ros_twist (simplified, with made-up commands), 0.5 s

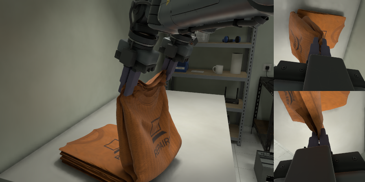R 303 -110 312, 34 -4 -94, 93 -11 34, 8. L 330 116 312, 34 -4 -94, 93 -11 34, 8. Base. Camera 49 600 459, 44 -86 -26, -89 -46 1

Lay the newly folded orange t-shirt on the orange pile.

right_twist: {linear: {x: 0.070, y: -0.009, z: -0.048}, angular: {x: 0.02, y: 0.15, z: 0.01}}
right_gripper: {position: 0.005}
left_twist: {linear: {x: 0.068, y: -0.007, z: -0.048}, angular: {x: 0.01, y: 0.15, z: 0.01}}
left_gripper: {position: 0.005}
cmd_vel: {linear: {x: 0.000, y: 0.000}, angular: {z: 0.000}}
